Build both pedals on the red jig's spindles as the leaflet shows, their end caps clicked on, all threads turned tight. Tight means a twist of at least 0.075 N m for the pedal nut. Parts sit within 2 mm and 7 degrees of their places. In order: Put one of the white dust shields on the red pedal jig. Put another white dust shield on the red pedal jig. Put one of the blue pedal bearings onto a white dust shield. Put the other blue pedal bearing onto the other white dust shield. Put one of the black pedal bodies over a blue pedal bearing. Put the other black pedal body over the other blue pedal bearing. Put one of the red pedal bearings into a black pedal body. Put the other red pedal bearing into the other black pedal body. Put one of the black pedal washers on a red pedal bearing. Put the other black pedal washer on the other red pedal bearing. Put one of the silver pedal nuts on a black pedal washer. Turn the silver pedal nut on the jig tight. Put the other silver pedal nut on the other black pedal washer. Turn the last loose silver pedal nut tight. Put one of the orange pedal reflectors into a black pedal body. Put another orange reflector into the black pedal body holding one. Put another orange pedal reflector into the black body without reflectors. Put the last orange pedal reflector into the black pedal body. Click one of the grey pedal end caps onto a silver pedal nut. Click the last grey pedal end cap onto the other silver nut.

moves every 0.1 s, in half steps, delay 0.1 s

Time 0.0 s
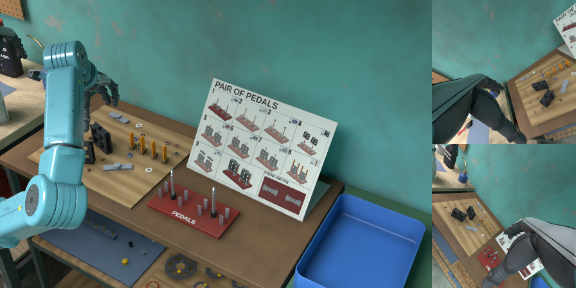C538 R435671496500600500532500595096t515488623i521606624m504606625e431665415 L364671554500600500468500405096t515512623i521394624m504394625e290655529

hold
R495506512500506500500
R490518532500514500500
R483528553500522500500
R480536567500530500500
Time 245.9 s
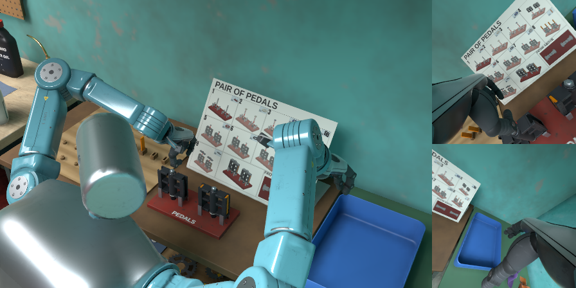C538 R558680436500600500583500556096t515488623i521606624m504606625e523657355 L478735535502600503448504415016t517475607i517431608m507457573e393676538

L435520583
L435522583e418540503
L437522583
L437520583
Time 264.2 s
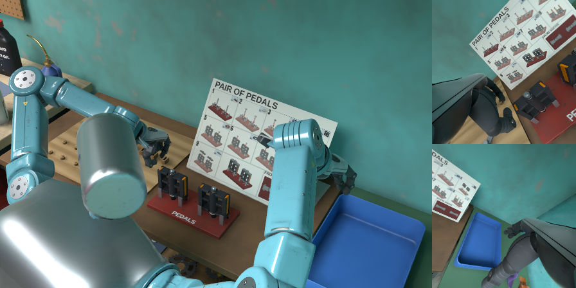C538 R558680436500600500583500556096t515488623i521606624m504606625e523657355 L460733534501600502448502414014t518474607i518434608m506456566e378681538

L467468520496500502500t499501499m500500506
L481482511m500500505
Lt500499500m500500504
hold
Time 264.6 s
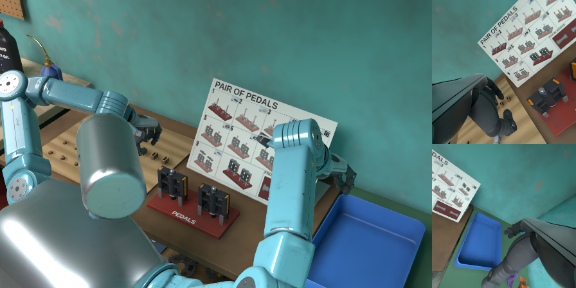C538 R557680436500600500583500556096t515488623i521606624m504606625e523657355 L456729536501600500448500414016t517475606i517432608m506456573e372683537

hold
Lt500500501i500499502m500500501
Lt501506508i500491510m500499512
Lt500519516i501477516m499491532
Lt500530516i503468514m499463548
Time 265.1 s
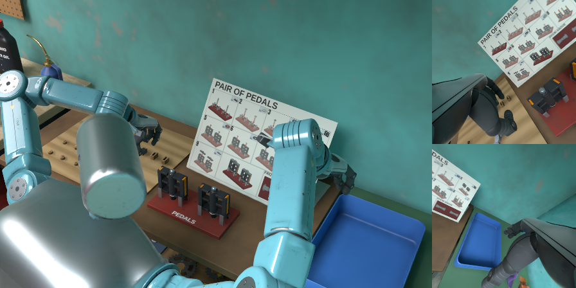C538 R557680436500600500583500556096t515488623i521606624m504606625e523657355 L456729536500600500448500414027t518481615i517422619m506456587e372683537

Lt500530509i506473506m501441539
Lt499521501i506486500m501453520
Lt498510498i504496499m501470502
Lm501487499
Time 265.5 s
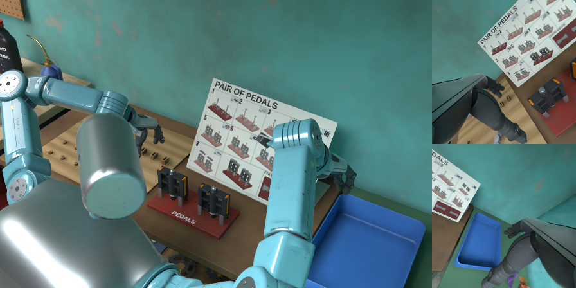C538 R557680436500600500583500556096t515488623i521606624m504606625e523657355 L456729536500600500448500414096t517511623i523395625m506401626e372683537

hold
Lm500496500
hold
L494506504500498500500t500490502i500504501m500505500
L479518515500488500500t500484502i500510501m500511500
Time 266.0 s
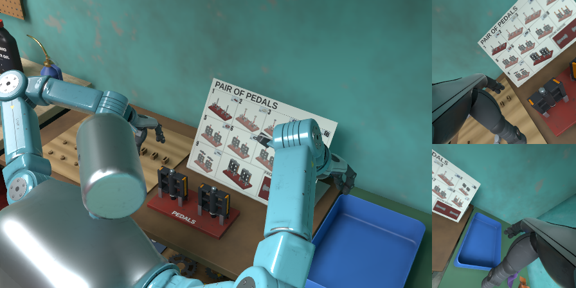C538 R557680436500600500583500556096t515488623i521606624m504606625e523657355 L456729536500600500448500414096t515512623i524394624m506394625e372683537

L462530528500478500500t500483501i500512501m500512500e474520499
L450540539500470500500t500487500i500512500m500512500e466526496
L444546543500466500500t500489500i500511500m500512500
L441548545500464500500t500487500i500511500m500512500
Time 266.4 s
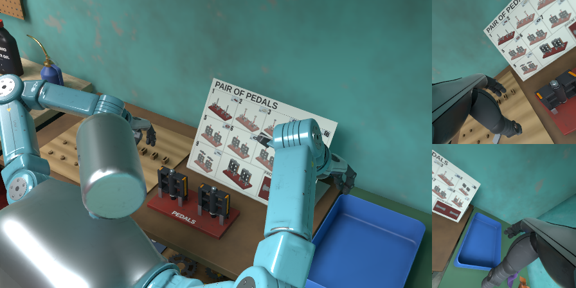C538 R557680436500600500583500556096t515488623i521606624m504606625e523657355 L447736543501600500464500407070t515494624i524409626m506408625e365689536

L439548545500464502500t500491500i500511500m500512500
L439548545502464502500i500511500m500512500
L439548545502464500500t500497500i500510500m500510500
L439548545500464500500i500505500m500505500
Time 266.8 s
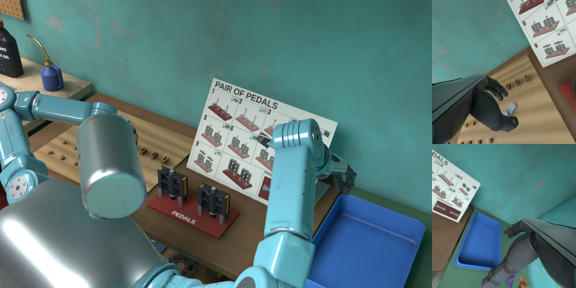C538 R557680436500600500583500556096t515488623i521606624m504606625e523657355 L435746552500600500489500401046t515484624i524422626m506423625e357698535

L444544541500468500500t500497500i500504500m500503500
L456536534500474502500t500497500
L471524522502482502500t500495499i500504499m500503499
L487512511t499500500i500501500m500501500
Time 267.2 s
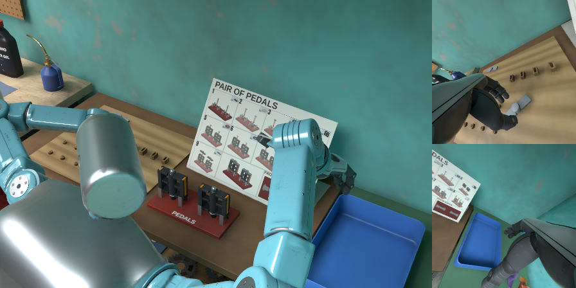C538 R557680436500600500583500556096t515488623i521606624m504606625e523657355 L424754560500600499510499401038t515480624i523428626m506427625e353704533

L498502502500498500500t500499500
hold
Li500499500
L500500500
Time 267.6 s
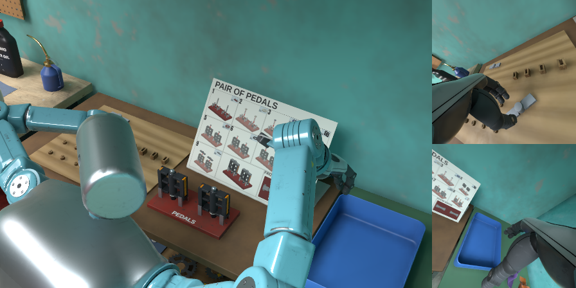C538 R557680436500600500583500556096t515488623i521606624m504606625e523657355 L423755561500600500512500401036t515479624i524428626m506428625e353704533

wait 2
L508514502
L514528507
L514536507
L510534505
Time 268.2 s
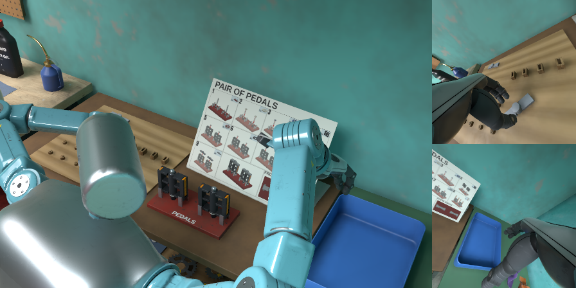C538 R558680436500600500583500556096t515488623i521606624m504606625e523657355 L425759561500600500512500401036t515479624i524427626m506428625e355704534

L504530500
L502526500
L500516500
L500506500
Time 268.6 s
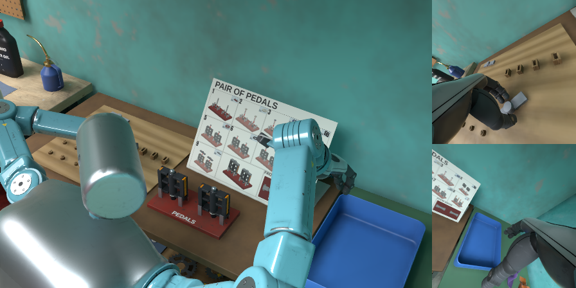C538 R557680436500600500583500556096t515488623i521606624m504606625e523657355 L426765562500600500512500401036t515479624i524428625m506428625e356705535

hold
hold
Lt500495500i500505500m500505500
hold
Li500505500m500505500
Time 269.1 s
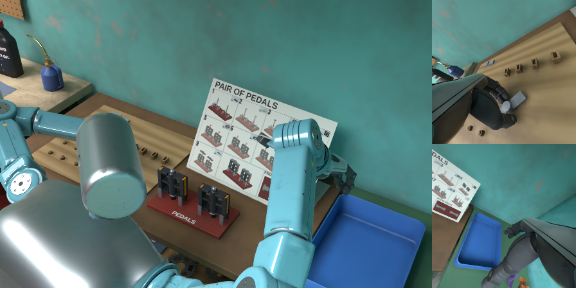C538 R557680436500600500583500556096t515488623i521606624m504606625e523657355 L426765562500600500512500401030t515476624i524430626m506431625e356705535

Lt500496500i500506500m500505500
Lt500496500i500506500m500505500
Lt500496500i500506500m500505500
Lt500495500i500506500m500505500
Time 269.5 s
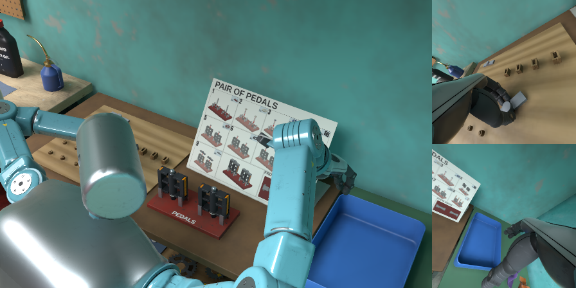C538 R557680436500600500583500556096t515488623i521606624m504606625e523657355 L426765562500600500512500401022t515473625i524436626m506436626e356705535

Lt500499500i500502500m500501500
Lt500495499i500503499m500502499
L500496500t500491497i499504498m500503498
L500482500t501488497i499505498m500505498
L502456500
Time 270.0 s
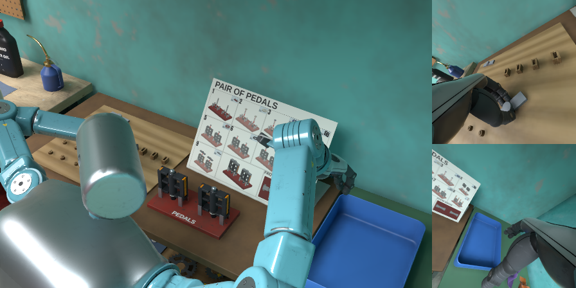C538 R557680436500600500583500556096t515488623i521606624m504606625e523657355 L426764562500600500512500401020t515472624i524437626m506437625e356704535

L506426498500502500500t501489497i499506498m500506498
L529420490500506500500
L561436477500512500500e551450519
L590456469500518500500e579442526
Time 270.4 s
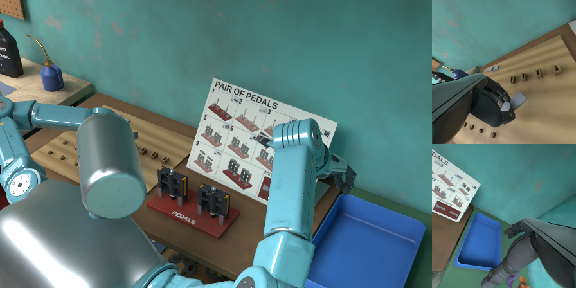C538 R557680436500600500583500556096t515488623i521606624m504606625e523657355 L430750560500600500509500400019t515472624i523437625m507438625e360698537

L602468464500520500500e591444525
L604472462500522500500e595450519
L604474462500522500500e595458513
L605474458500522500500e598460505
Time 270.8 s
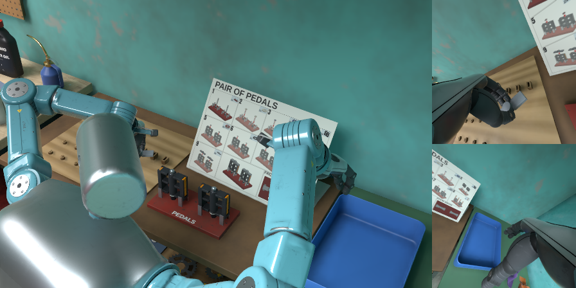C538 R557680436500600500583500556096t515488623i521606624m504606625e523657355 L451743553500600500495500400019t515472624i523437625m507438625e380687541

L601474452500520500500e592462499
L597472445500522498500e587468493
L591472441500522498500e583470487
L588472435500524498500
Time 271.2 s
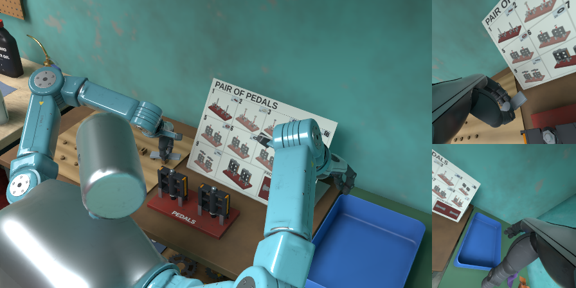C538 R558680436500600500583500556096t515488623i521606624m504606625e523657355 L472738543500600500479500402019t515472624i523437625m507438625e399680540

L584470429500524498500
L578472422500524500500
L575472420500522500500e576476466
L573472418500522500500e568476464
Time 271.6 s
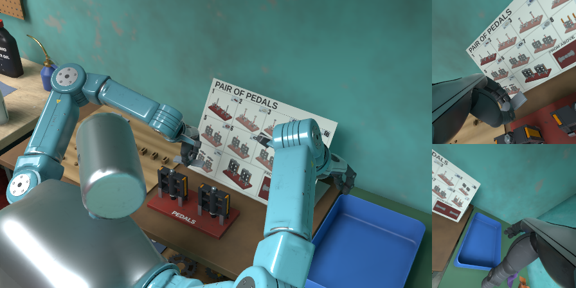C538 R557680436500600500583500556096t515488623i521606624m504606625e523657355 L489732527499600500463500407019t515472624i523437625m507438625e416675534

L571472416498524498500e570480458
L558490431498520498500
L534522460500512498500
L515534485
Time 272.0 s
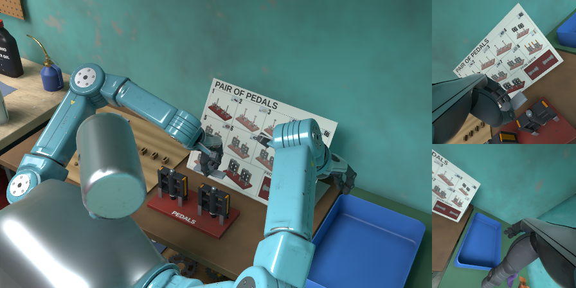C538 R558680436500600500583500556096t515488623i521606624m504606625e523657355 L502728512500600500450500414019t515472624i523437625m507438625e428674528

L504522496500502500500
hold
hold
hold
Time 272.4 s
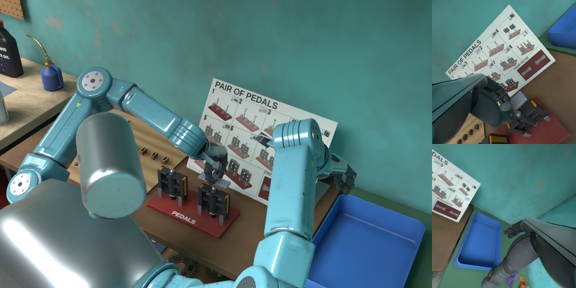C538 R557680436500600500583500556096t515488623i521606624m504606625e523657355 L503732511500600500449500414019t515472624i523437625m507438625e429675528

hold
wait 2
L501510488502502502500
L499522478504504504500
L499524480
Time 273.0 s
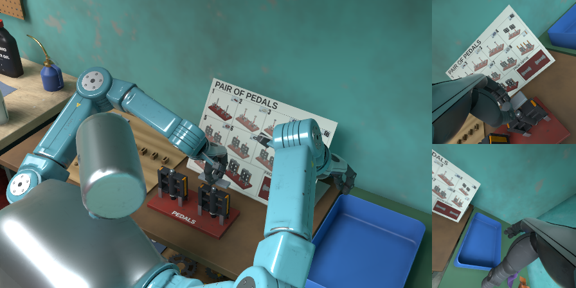C538 R557680436500600500583500556096t515488623i521606624m504606625e523657355 L503734510499600501448500415019t515472624i523437625m507438625e431675528

L500518492502502502500
L500516500
L500514500
L500510500
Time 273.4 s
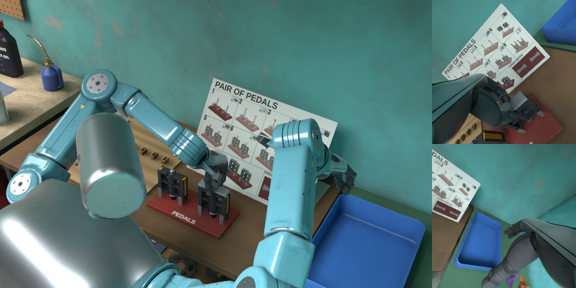C538 R557680436500600500583500556096t515488623i521606624m504606625e523657355 L503738508498600502447501415019t515472624i523437625m507438625e432677528

hold
hold
hold
Lt503479494i499509498m499510496
L500506500t505468487i498515495m498516492
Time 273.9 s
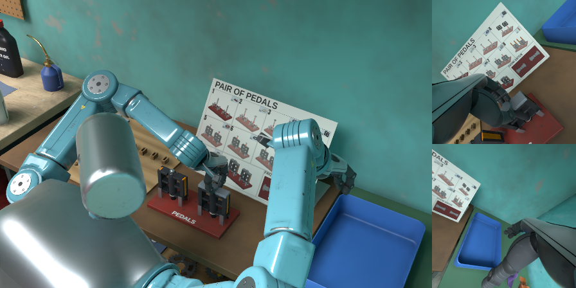C538 R557680436500600500583500556096t515488623i521606624m504606625e523657355 L503738508498600502447501415019t515472624i523437625m507438625e432677528

L500510500t505462483i498518493m498519490
L500514500i497519493
L498518500
L498522500m500518491
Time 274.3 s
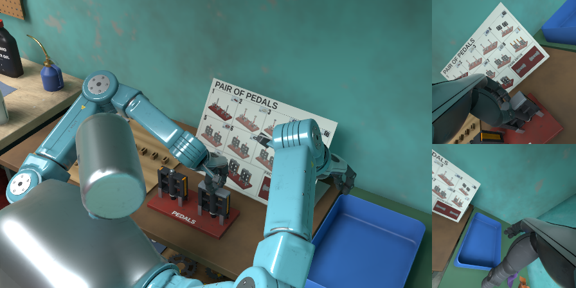C538 R557680436500600500583500556096t515488623i521606624m504606625e523657355 L504738508499600503447501415017t516470624i523438625m505439624e432677528

L498526502
L498528502
hold
Li498519493m499516493
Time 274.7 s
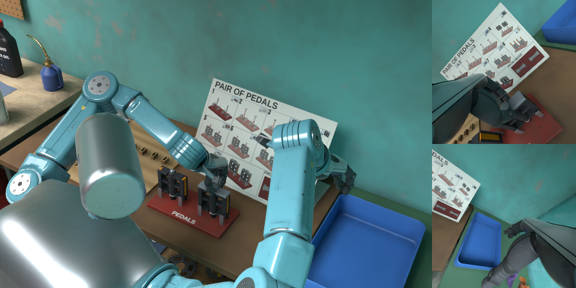C538 R557680436500600500583500556096t515488623i521606624m504606625e523657355 L504739508499600503447502415016t517470624i523438625m505439624e433678528

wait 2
L498512500
L496502500
L498496502
L498492500
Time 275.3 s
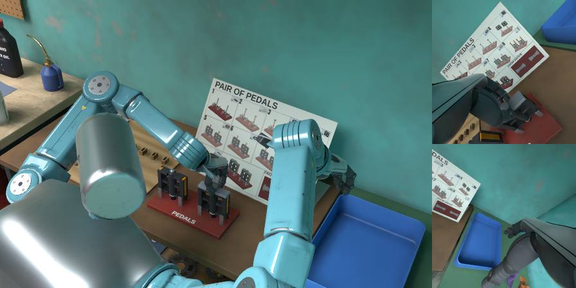C538 R558681436500600500583500556096t515488623i521606624m504606625e523657355 L504739508498600502447501415017t517470624i523438625m505439624e432677528

L498492500
Lt502466485i498517493m500515493e496492498
Lt503463483i498519492m500517492
hold
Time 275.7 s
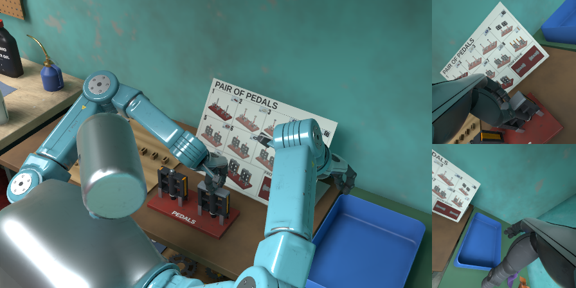C538 R558680436500600500583500556096t515488623i521606624m504606625e523657355 L504738508498600502447501415017t517470624i523438625m505439624e432677527

hold
L500494500
Lt501480494i498510497m500509496
Lt500499500i499500500m500501500
Lt500501500i500499500m500499500
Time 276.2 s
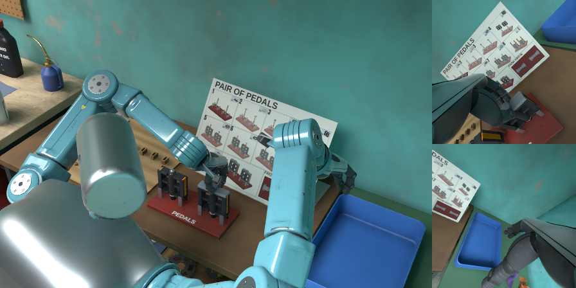C538 R558680436500600500583500556096t515488623i521606624m504606625e523657355 L504738508498600503447501415018t517472625i524438625m506439625e432676527

Lt500501500i500498500m500498500
L498484502t500501499i500498499m500498499
L496460506t500502500i500497500m500497500
L481460525t499507499i500492500m500492500
